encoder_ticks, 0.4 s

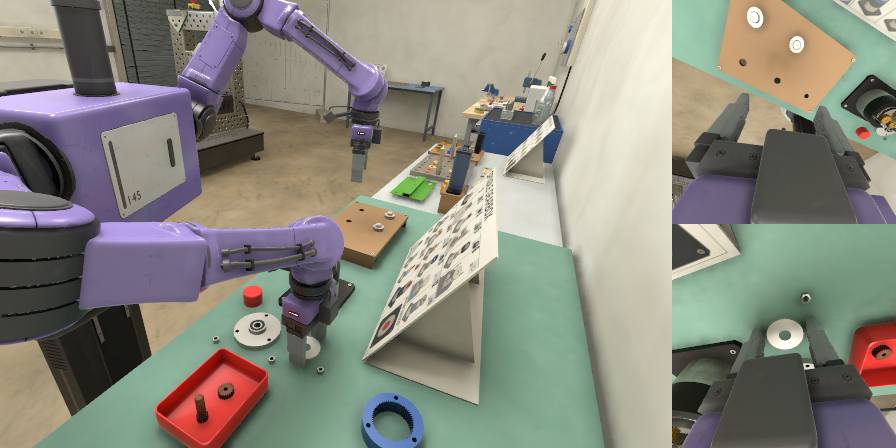R joints 101 36 64 106 70 82 -119, 468 -121 13, 0 0 -100, -31 -95 0, 61. L joints 160 20 3 103 -4 -70 28, 491 310 197, 0 0 -100, 0 -100 0, 94. Torso joints 740. Base. Camera 562 -557 488, -12 88 -46, 98 17 7
3194,2462,2778,3252,2843,2979,696,61,3869,2272,2086,3215,2006,1250,2365,94,740,0,0,2048

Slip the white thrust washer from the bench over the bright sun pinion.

3194,2462,2778,3252,2843,2979,697,55,3869,2272,2086,3215,2006,1250,2365,94,740,0,0,2048
